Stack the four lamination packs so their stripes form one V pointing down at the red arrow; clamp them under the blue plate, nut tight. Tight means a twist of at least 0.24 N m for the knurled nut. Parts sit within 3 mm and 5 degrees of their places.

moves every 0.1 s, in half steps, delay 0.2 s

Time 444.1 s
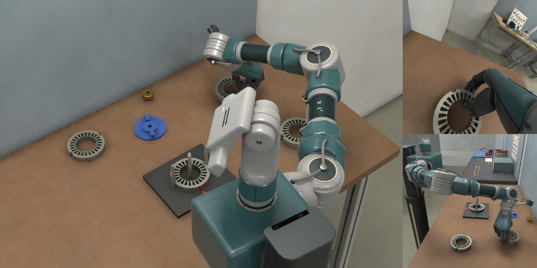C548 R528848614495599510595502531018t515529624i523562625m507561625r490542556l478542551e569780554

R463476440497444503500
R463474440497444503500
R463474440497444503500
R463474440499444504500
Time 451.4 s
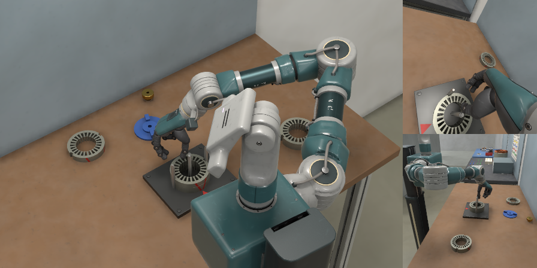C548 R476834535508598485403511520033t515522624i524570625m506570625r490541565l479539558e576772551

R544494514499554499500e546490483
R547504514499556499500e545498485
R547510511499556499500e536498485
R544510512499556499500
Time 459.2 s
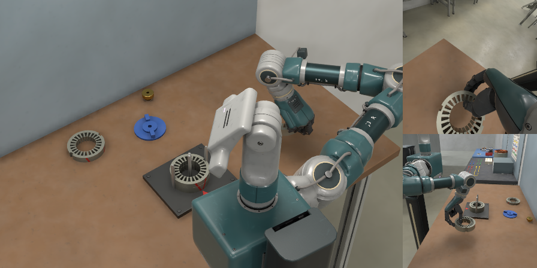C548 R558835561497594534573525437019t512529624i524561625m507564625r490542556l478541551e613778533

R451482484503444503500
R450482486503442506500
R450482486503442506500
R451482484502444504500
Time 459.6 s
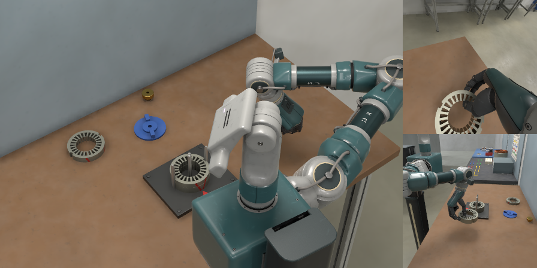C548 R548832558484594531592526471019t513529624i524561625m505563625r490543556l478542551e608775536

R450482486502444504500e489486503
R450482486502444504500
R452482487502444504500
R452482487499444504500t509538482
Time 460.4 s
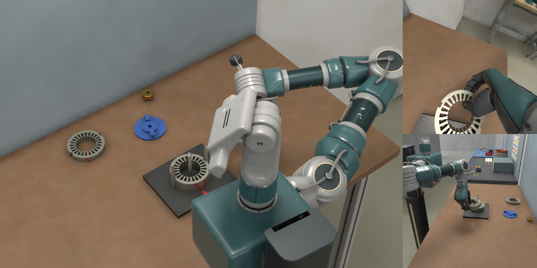C548 R526827553464593508584529547019t514529624i524561625m505563625r490543556l478542551e603771540

R449482487499444504500e494496500
R449480487499444504500e493498502
R449482487499444504500e493498502
R447482489497444503500e490498505
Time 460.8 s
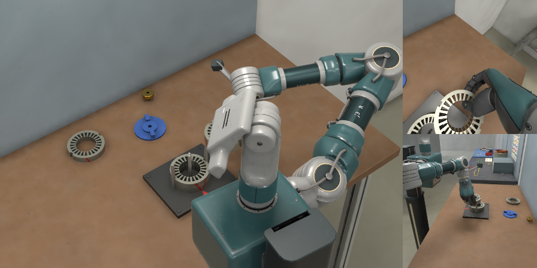C548 R516824550462592493558529576019t515529624i524561625m505563625r490543556l478542551e600769541

R447482489497444503500e489500506
R446482487497442503500e483496506
R447482486497442503500
R446480487496444502500
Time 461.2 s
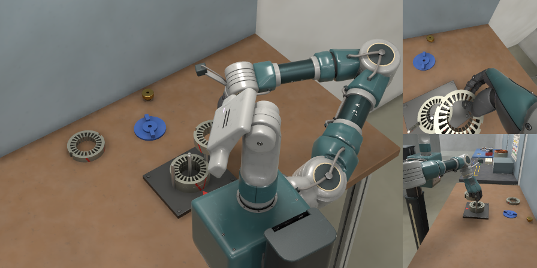C548 R505822548468592478523530592019t515529624i524561625m505563625r490543556l478542551e597768542

R446482487496444502500
R446484487496444502500
R444484486496444502500
R444492486497444500500
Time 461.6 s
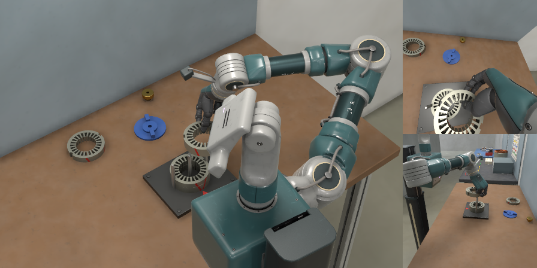C548 R494819545479592466484532594019t515529624i524561625m505563625r490543556l478542551e591767545

R446506484497446500500
R457526487497456500500e461512515
R473538491497472500500
R490534493499486499500
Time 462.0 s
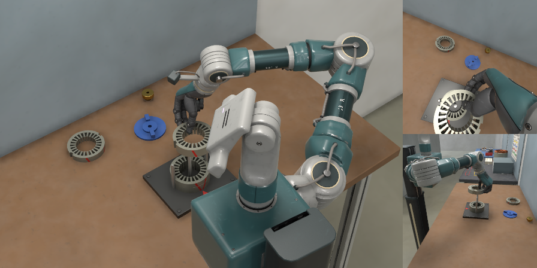C548 R484819542494591459449533580019t515529624i524562625m505563625r490543556l478542551e582768549

R498516496499496499500
hold
hold
hold
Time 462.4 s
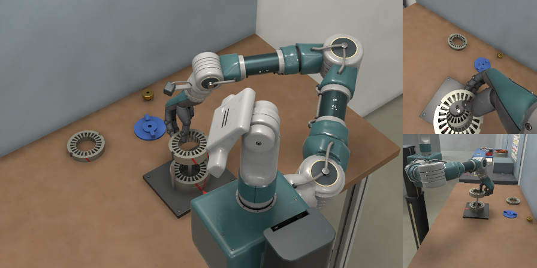C548 R480826542500591458439533572019t515529624i524562625m505563625r490543556l478542551e578771550

hold
R499502499500502500500
R500508497501502501500
R501514496503502503500
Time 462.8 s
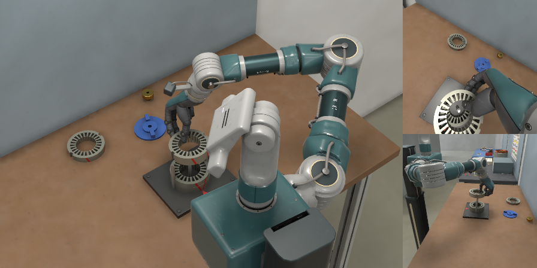C548 R480826542500591459439533572019t515529624i524562625m505563625r490543556l478542551e578771550

R500512497504502504500
R500512497
R500510497i496483493m500481490
R498510496
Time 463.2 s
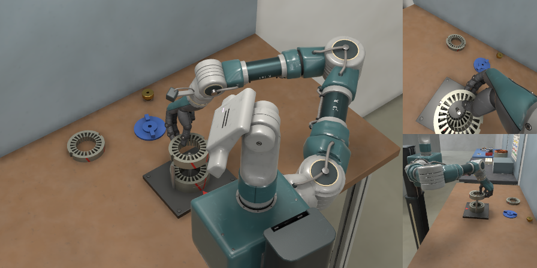C548 R480829542496592462439528574019t515529624i524562625m505563625r490543556l478542551e580772550

R499508499
R500504497
hold
hold
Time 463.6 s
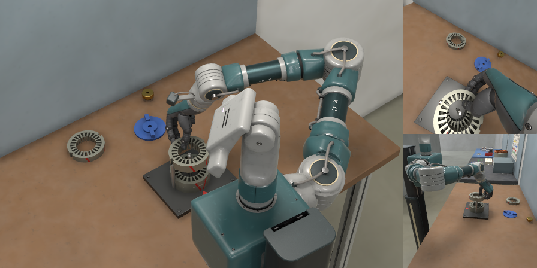C548 R480832542496592462439528574019t515529624i522562625m503563625r490543556l478542551e579774551

hold
Rt506538482
hold
R500496497
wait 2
R500510497497500500500
R501524496497498503500
R501538496497498506500
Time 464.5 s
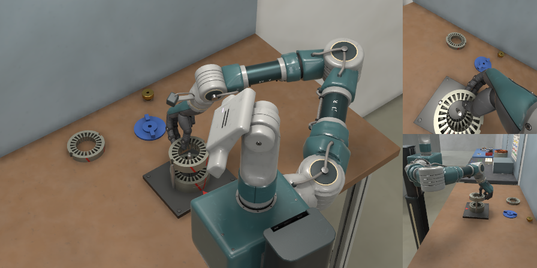C548 R480832542496592462439528574019t515529624i522562625m503563625r490543556l478542551e580774551

R501540496497498506500
R500536497497498506500t505538482m502480490
R500528497e503514500
R500514497499498501500e503506500
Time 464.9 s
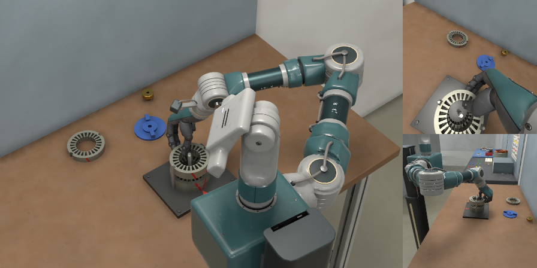C548 R480840541493592461437527573019t514529624i522562625m503563625r490543556l478542551e581779551

Re503500500
hold
hold
R499502499500500500500t503530488i499487495m502484492
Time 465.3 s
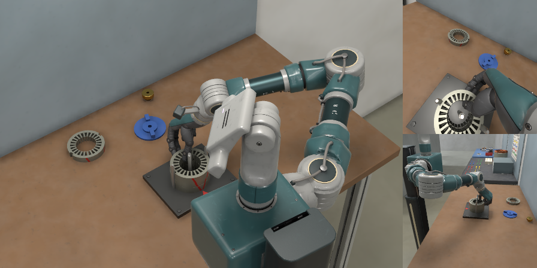C548 R480844541491591460435525572019t514529624i522562625m503563625r490543556l478542551e582781551

R499500499t501511497i500496499m501495498
Rt500499500i500501500m500501500
Rt500499500i500501500m499502500
Rt500499500i500502500m499502500
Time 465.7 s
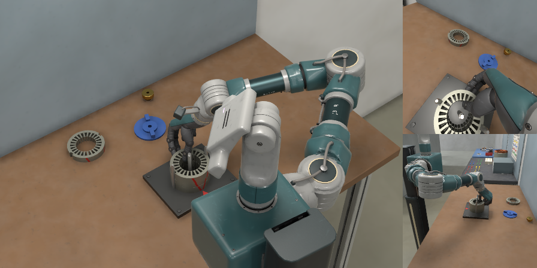C548 R480844542491592461435524572020t514528624i522563625m503563624r490543556l478542551e582781551

Rt500499499i500502500m500503500
Rt500495499i500506500m500506500r500499501l500499501
Rt501496500m502504501r500499502l501498503
R499496499t501498500i501503500m503502500r500498506l501498505
R499478499t501501500m503501500r500499504
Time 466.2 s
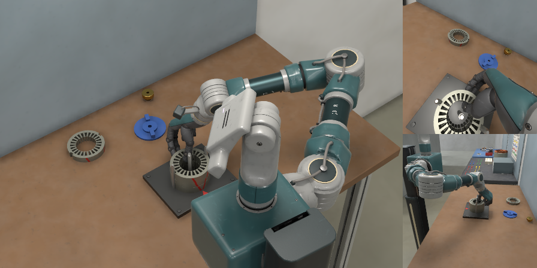C548 R480844542491591460435525572027t514524624i522566625m502567624r490543556l478541551e582781551

R498458496i501500500r500497504
R498432496r500499505l500500502
R494418500500502500500
R472430512496508507500l500500502e493474499
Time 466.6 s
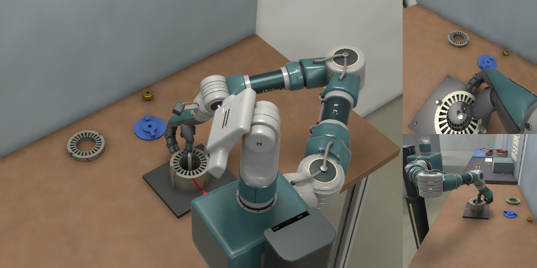C548 R480840542491591460435525572032t515523624i523569625m505570625r490540562l479539556e582779551

R444458524492514517500i501501500l500500502e480494506
R423490535488520524500e468510511
R413512539487522529500m501501500
R409524541489524529500
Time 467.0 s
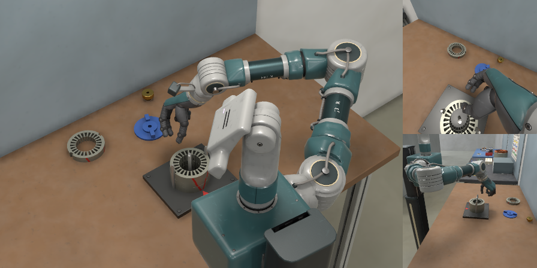C548 R474826544484590459438523575032t515523624i523569625m506570625r490540566l478539558e580774551

R405528542495524526500
R399532542500522517500
R396534542506520508500i500501500
R395536541513518498500
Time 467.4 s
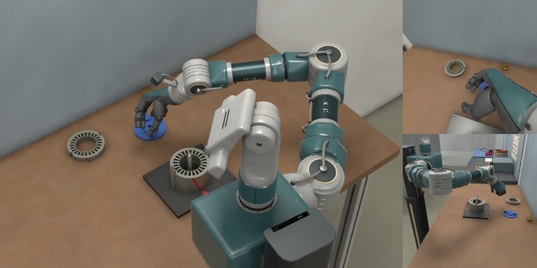C548 R455830553461581457446519582033t515523624i524570625m507571625r490540566l478539559e570780554

R396538540517518488500
R399538537521516478500
R402536537523514472500
R406536535523514470500
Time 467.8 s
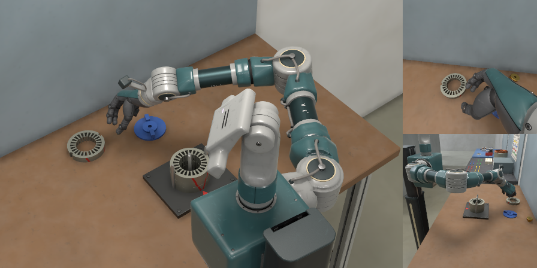C548 R434837563457584467457513589033t515523624i524571625m507571625r490540566l478539559e548784554

R415536532520514470500
R436536522516510477500
R459536511512506484500
R483524506
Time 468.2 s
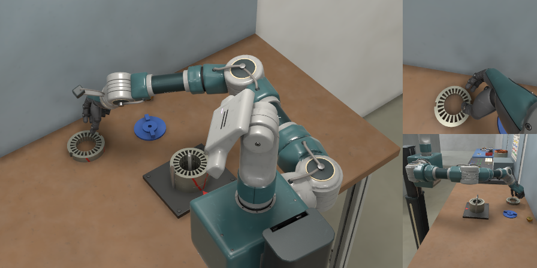C548 R415845572473595482468508594033t515523624i524571625m507571625r490540566l478539559e518785546

hold
hold
hold
R501514499501502499500
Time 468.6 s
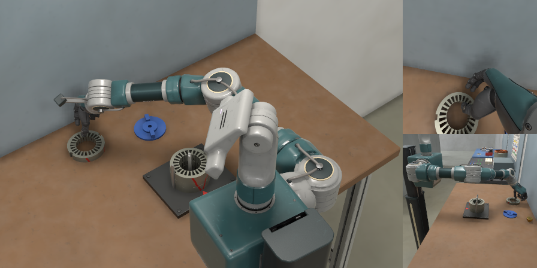C548 R410850574479597488471506596033t515523624i524571625m507571625r490540566l478539559e509788540

R504528498
R503536497e500552497
R501532499e503560497
R503524500
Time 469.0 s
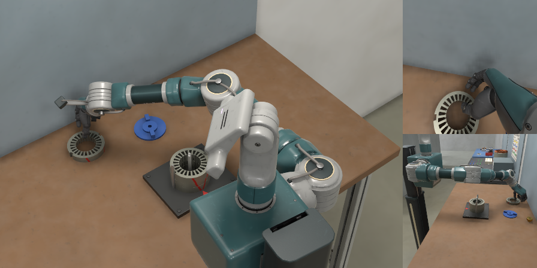C548 R410853574480597488472506596033t515523624i524571625m507571625r490540566l478539559e508789540

hold
Rm500501501
Rt500504501i500496501m500496501
Ri500496500
Rt500504500i500495500m500495500
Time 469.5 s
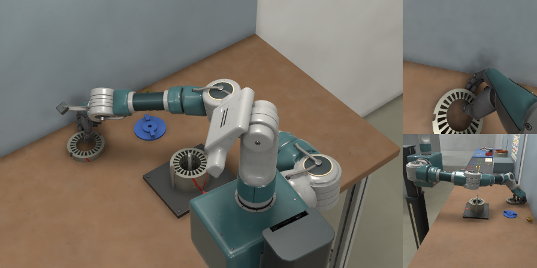C548 R411858574480597488472505596033t515523624i524571625m507571625r490540566l478539559e509797540

Rt500506500i500494500m500495500
Rt500503500m500495500
Rt500500499i500494500m500495500
Rt501508498i499496499m499497499
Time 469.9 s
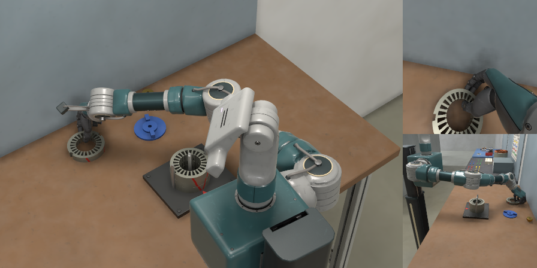C548 R411858574480597488472505596023t515527625i524565626m507565625r490540566l478539559e509796540

Rt502524492i498489496m499491496r500501498l501500498
Rt504537484i497484493m499485492r500500497
Rt505539482i497481492m499483491r500500497l501501497
Ri497480492r500500497
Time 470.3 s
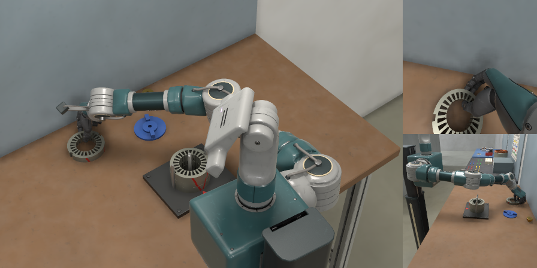C548 R410858574480597488472505596019t515529624i524563626m506563625r490540565l479539559e509796540

Rr500500497l500500498
Rr500500497l500500498
Rr500500497l500500498
hold
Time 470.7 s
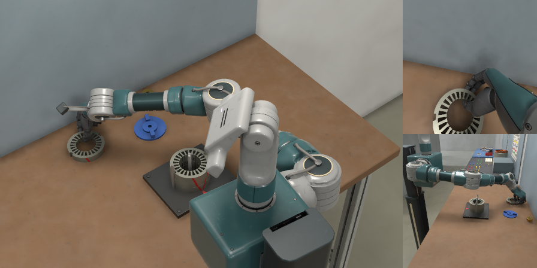C548 R410858574480597489472505596018t515530624i525563625m506562625r490540562l479540556e509797540

Rr500501497l500501498
hold
R500490497
R500474497t504538482r499501499l500501499
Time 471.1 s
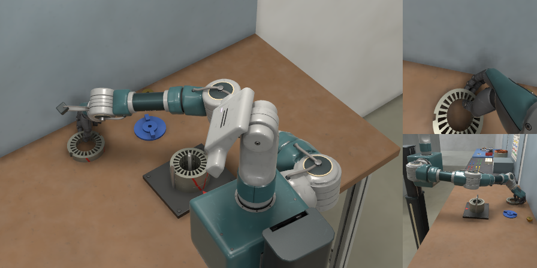C548 R410858574480597488472506596018t515530624i525563625m506562625r490541558l479541553e509797540

R506450494
R515428493
R536422485499502501500t506539482i496482493r500501499l500500499
R563432474494504500500
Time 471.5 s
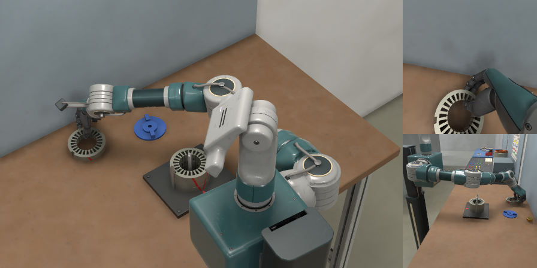C548 R411852574480597489472505596018t513529624i525561625m506562624r490542557l478542552e509794540

R584448467494504500500
R592456464494504500500t508539481r500501500
R594460462493504499500
R592460461493504499500
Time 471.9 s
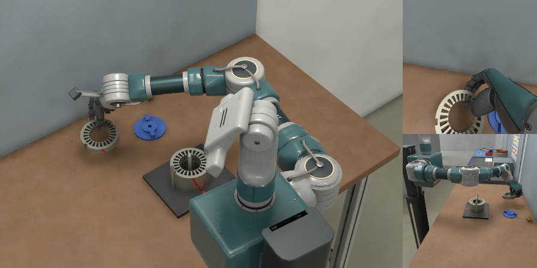C548 R424840569478597488474506596018t512529624i525561625m506563624r490542556l478542551e522786548

R589460461493506499500
R591462459
R591460459494504497500
R592460461493506499500t509539481
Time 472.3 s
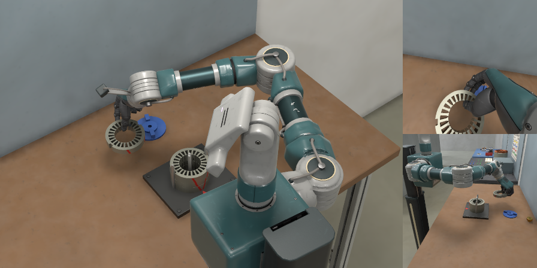C548 R443833561477596486478509597018t512529624i525561625m506563624r490543556l478542551e540781553

R591460462493506499500
R591462462493504499500
R589460461493504499500
R592460461493504499500
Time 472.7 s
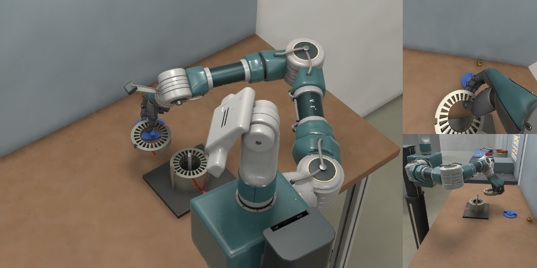C548 R462825553477596484481511598018t513529624i525561625m506563624r490543556l478542551e557777554

R587474464494504497500
R577494465496504499500
R554518474496504499500
R531534485496502499500t509540481
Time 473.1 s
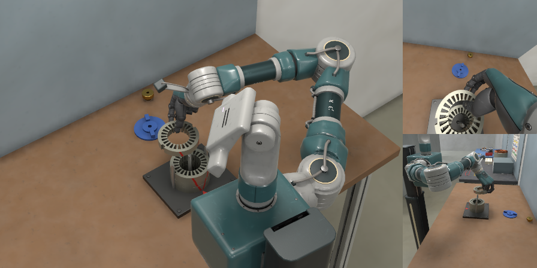C548 R480820546476596483484514598018t513529624i525561625m506563624r490543556l478542551e573774552

R510532493
R501516496496500499500
hold
hold
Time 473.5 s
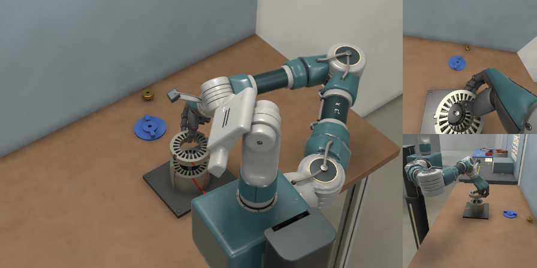C548 R486826543476595482486515598018t514529624i525561625m506563624r490543556l478542551e580778551

R500500497
R500504497t509540480i496481492
R500508497
R500508497
R500508497
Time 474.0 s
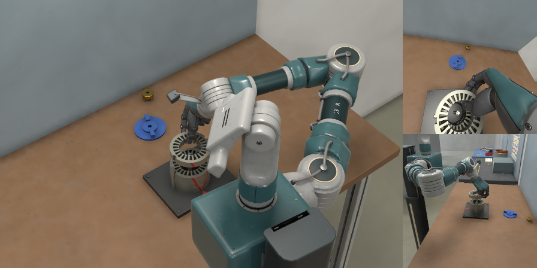C548 R486827543476595481486516598018t514529624i524561625m506562624r490543556l478542551e580779551

R500506497
hold
hold
hold
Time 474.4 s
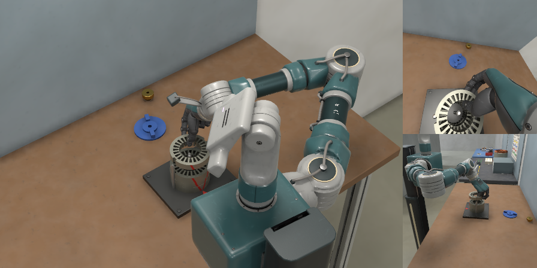C548 R486829543476595481486516598018t514529624i524561625m506562624r490543556l478542551e580780551

R499500499496506499500
R497504500494512497500
R499508499494510497500
R500510497
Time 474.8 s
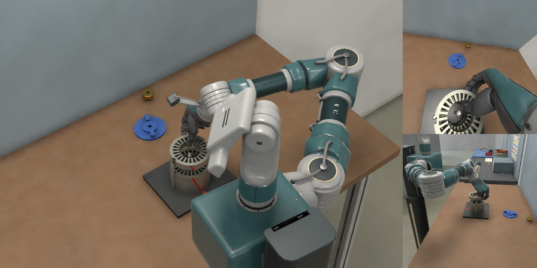C548 R486830544476595480489517598018t514529624i524561625m506562624r490543556l478542551e580780551

R501510499
R500508497
R500504497
hold
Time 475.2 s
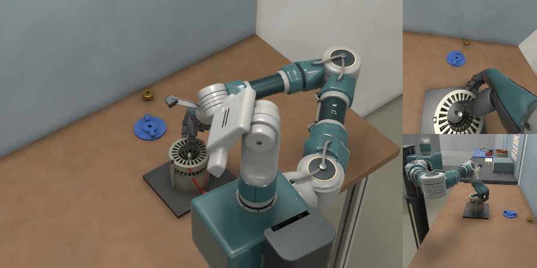C548 R486833544476595480492519598018t514529624i524561625m505562624r490543556l478542551e579781552

hold
hold
R500506497
R500516497
R500520497
